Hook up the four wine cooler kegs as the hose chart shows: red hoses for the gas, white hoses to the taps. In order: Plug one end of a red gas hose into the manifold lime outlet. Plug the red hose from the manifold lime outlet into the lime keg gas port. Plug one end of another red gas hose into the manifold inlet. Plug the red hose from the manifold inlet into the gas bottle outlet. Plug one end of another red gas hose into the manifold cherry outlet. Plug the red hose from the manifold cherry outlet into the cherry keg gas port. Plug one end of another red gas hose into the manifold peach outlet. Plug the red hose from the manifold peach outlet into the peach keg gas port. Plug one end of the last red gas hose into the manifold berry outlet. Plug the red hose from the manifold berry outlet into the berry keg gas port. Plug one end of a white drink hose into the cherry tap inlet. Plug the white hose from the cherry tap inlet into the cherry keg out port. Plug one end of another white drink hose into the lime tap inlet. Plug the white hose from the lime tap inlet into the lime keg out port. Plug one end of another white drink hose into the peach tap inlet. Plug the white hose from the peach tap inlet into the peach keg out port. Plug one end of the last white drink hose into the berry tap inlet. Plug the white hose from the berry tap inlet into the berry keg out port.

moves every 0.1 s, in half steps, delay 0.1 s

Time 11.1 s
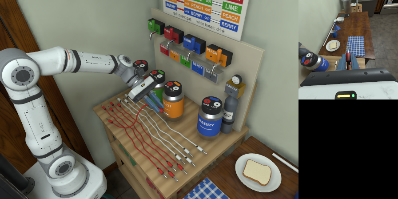C542 R495650405563559450435504424014e398576376

R570484638497452500500
R560490641494452499500
R549494646494448499500
R530498651498434501500
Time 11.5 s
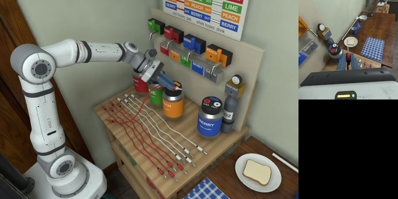C542 R509645433576559472464502407014e406578386

R506504654501418504500
R480510656502408503500
R465522655503406500500
R470542641503416498500
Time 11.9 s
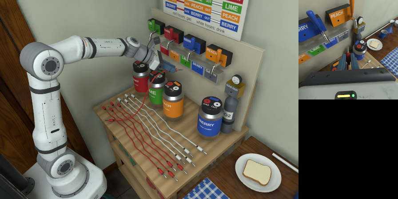C542 R512645465579560513516500401014e409580390

R487560621504434495500
R518586589502462496500
R542602561
R552584541
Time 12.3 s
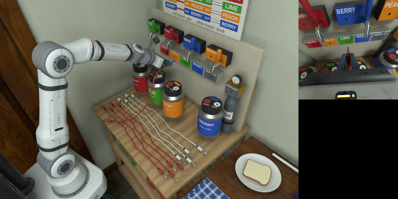C542 R509656490567557548558500419014e416583398

R547548532
R529520518
hold
hold
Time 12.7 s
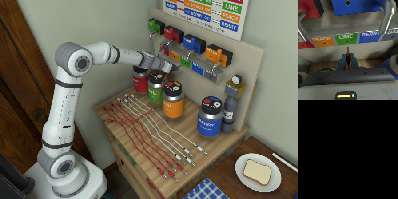C542 R518667497566557548559500420014e425590407

hold
hold
R513500513500498500500
R523498523502496499500
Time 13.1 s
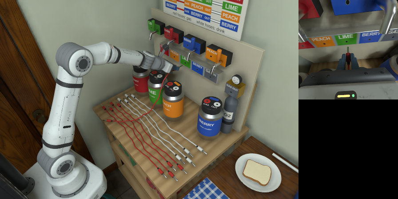C542 R519668497566557549559500420014e425591408

R524498522502498499500
R517498512
R512496509
R512498509
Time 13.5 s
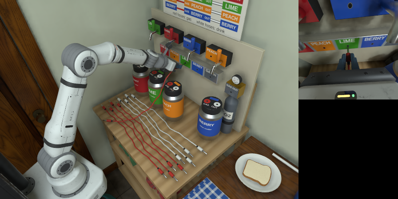C542 R523667501565557550560500420014e428593410

R509500506
R504502502
hold
hold
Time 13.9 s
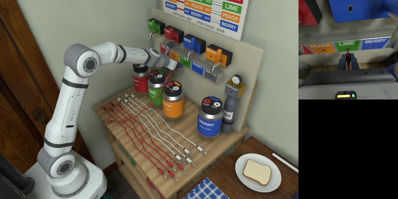C542 R524667502566557550560500420014e429594411

R508500507
R517500512
R523500517
R530500523
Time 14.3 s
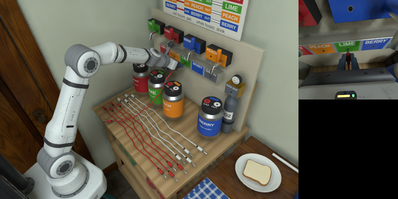C542 R525667503565557549560500420015e430595412

R533502523
R533500523
R531502521
R522502516
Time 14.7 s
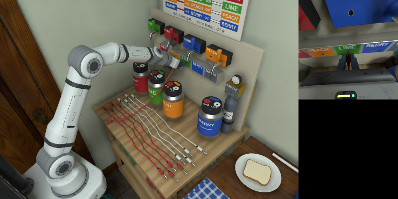C542 R528667505565558549560500420015e433597414

R506502505
R499502498
R498500497
hold
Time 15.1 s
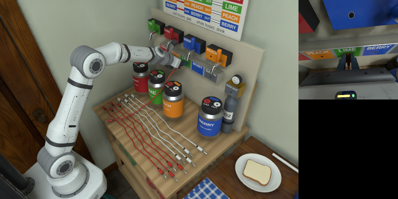C542 R529667506565557550560500420014e433598414

hold
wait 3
R499498498 B500500500
hold
hold
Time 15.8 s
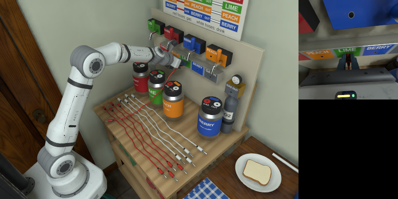C542 R529667506565557550560500420014e433598414

hold
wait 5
R499498498500500500516
hold
hold
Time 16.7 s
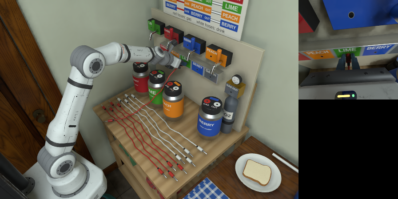C542 R529667506565557550560500420021e433598414

R500500500
R488490491
R466470475
R443442458
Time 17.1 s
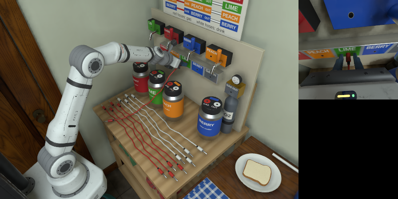C542 R528666505565557550560500420030e432597414

R430422448
R429416446508510507500
R432420451523526520500
R429428453538544536495
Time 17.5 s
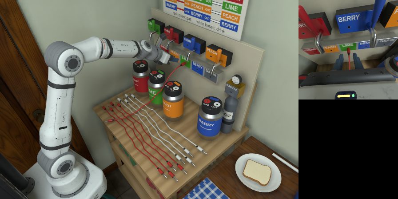C542 R514650495566557549557506418030e420586402

R418434452549558551500
R400450451553566563500
R384474453552568568500
R372498457547568572500
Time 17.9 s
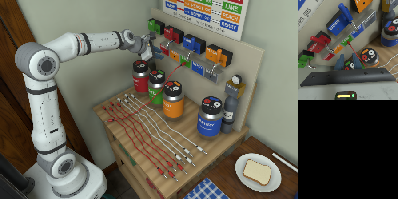C542 R495638484563565544510549413025e406579389

R367512461541568574500
R362522462535568576500
R362532464528570579500
R367548468516574581500
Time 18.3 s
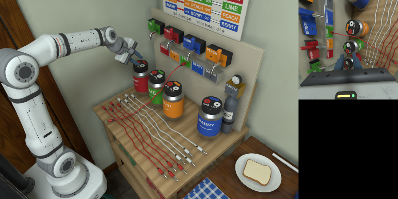C542 R468641476544581538443559442025e395576377

R377568473505576579500
R393586481494576578500
R409598486483578576500
R428604492472578572500
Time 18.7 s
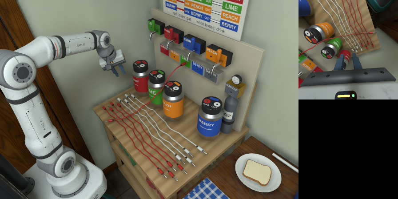C542 R442658470508597522401509495025e396576379

R442606496464578568500
R453604501459580564500
R460602503453580561500
R466600505448576557500
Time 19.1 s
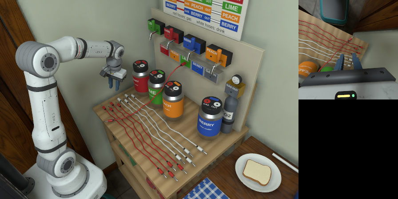C542 R432677470473596502414475545025e404580394

R469598506444574555500
R469594506440570553500
R470590507439566552500
R474588509446554544500
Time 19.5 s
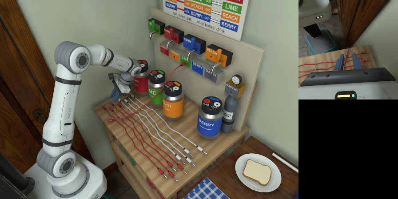C542 R426697472436576489461480590025e421593415

R479588509459538532500
R482588506476522518500
R488592504490510507500
R496586501
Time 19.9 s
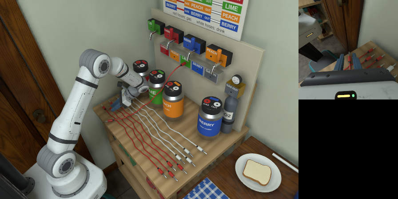C542 R422716473419558490487500599025e433609429

R500574500
R500550500
R500522500
R500504500
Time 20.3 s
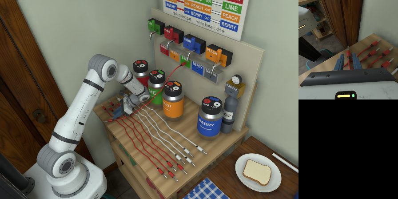C542 R421729474419558490487500599025e438620436

hold
hold
R483508498
R468518497498500501500
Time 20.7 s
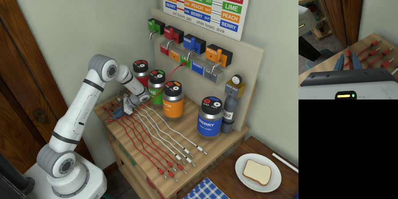C542 R421729474419558490487500599025e438620436

R461524495
R466526495
R480526497501500502500
R492528499
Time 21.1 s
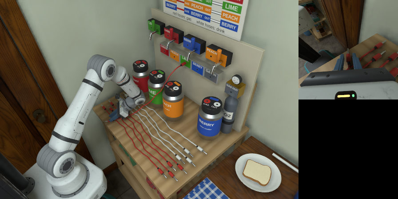C542 R414734473419558489487500599025e436621438

R499518498
R499506498
hold
R500500500500500500475
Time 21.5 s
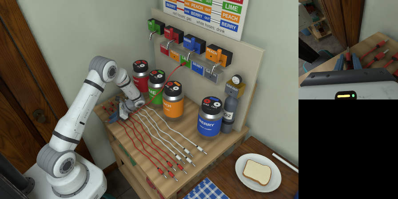C542 R414738473419557490487500599025e436624440

hold
hold
hold
hold
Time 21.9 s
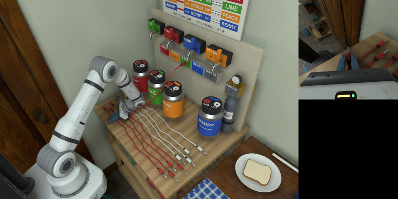C542 R414738473419557490487500599014e436624440

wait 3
R500466500
R497428500499500498500
R492396493491502492500
R487384490486506485500
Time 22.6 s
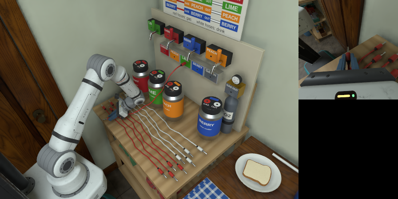C542 R413731473419558490487500599014e434618437

R494372499485512477500
R506368511484516469500
R519368528488520464500
R530374543492524463500
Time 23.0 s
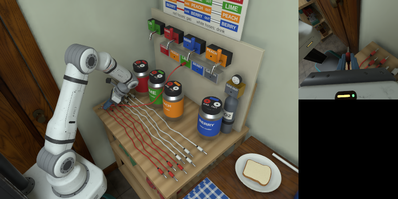C542 R413705473428569489496512599014e422598423

R537376552495528464500
R540376555499532466500
R541376557500536467500
R544376557503540468500
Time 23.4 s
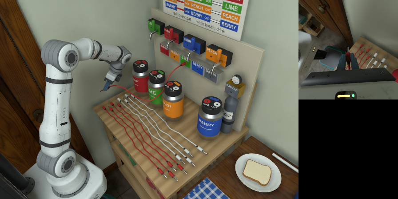C542 R420679482447585498519514597014e412587410

R552382561505544471500
R562388561507544472500
R585404558506530465500
R605424558505510454500
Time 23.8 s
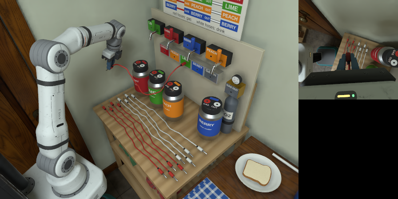C542 R430654494469594513550504587014e408584405

R627452554498486438500
R642472548488468428500
R648488543476462425500
R645500538467464427500
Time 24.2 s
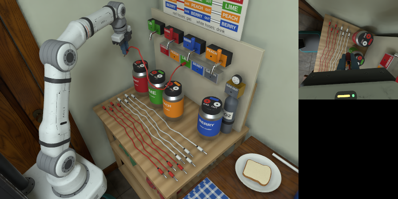C542 R455642505507599512543486589014e412589414

R629520530463470438500
R604540524462476451500
R568564516473486471500
R536582510
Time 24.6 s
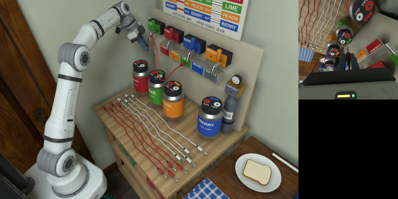C542 R482644512548588495518495598014e417602430

R514588502
R503586498500498500500
R499576498
R499562498
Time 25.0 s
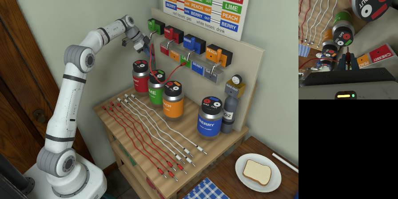C542 R487661513553585492516500599014e419605433

R499536498
R499514498
hold
hold
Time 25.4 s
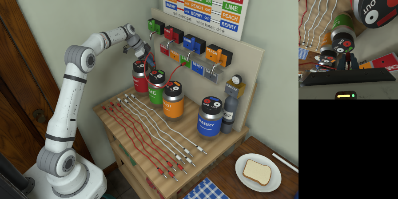C542 R487670513553585492515500599014e419606434

hold
hold
hold
R499506498
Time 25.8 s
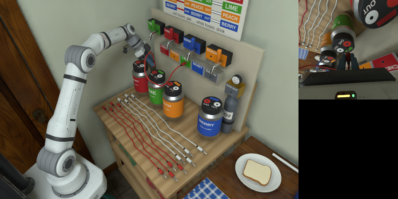C542 R487670513552585492515500599014e419606434

R500514497498500501500
R500516497
R499516498
R499514498
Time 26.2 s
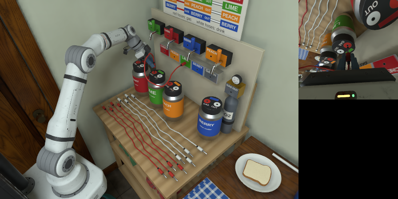C542 R487673513552585491515501599014e419606434

R499514498
hold
hold
hold
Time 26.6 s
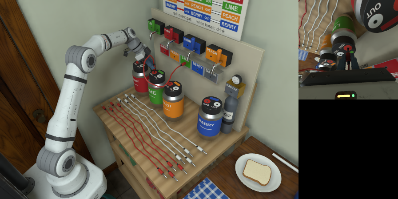C542 R486675513552585491515501599014e419607435

R500500500
hold
R500506500
R500514500
R500524500
